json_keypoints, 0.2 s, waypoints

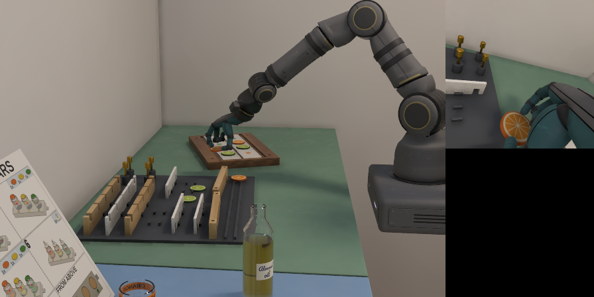R 580 -125 931, 18 21 -96, 77 -64 0, 23, tips 13 14 91, 13 63 92, 5 37 55. Base. Camera 345 1515 1370, 13 -96 -25, -99 -13 -1
{"arm": {"points": [557.9, -150.6, 1045.9, 563.0, -111.3, 930.6, 596.1, -139.1, 930.7], "thumb": [13.4, 14.2, 90.8], "index": [13.5, 62.7, 91.8], "middle": [5.2, 37.4, 54.6]}, "base": [0.0, 0.0, 0.000]}

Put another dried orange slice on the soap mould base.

{"arm": {"points": [534.5, -225.0, 1045.8, 545.2, -190.6, 930.4, 566.7, -208.8, 930.4], "thumb": [13.2, 17.1, 89.9], "index": [13.9, 57.9, 90.6], "middle": [5.2, 37.4, 54.5]}, "base": [0.0, 0.1, 0.000]}
